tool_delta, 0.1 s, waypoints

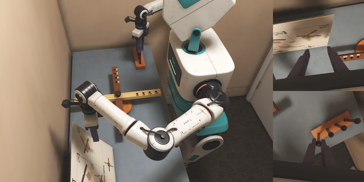R 21 994 1228, 0 100 0, 48 0 88, 17. L -175 903 568, 0 100 0, -14 0 99, 56. Base. Camera 1143, 0 75 66, 100 0 0

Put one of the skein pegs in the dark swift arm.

R500500467499499500491 L500500500500500500500 B499500500
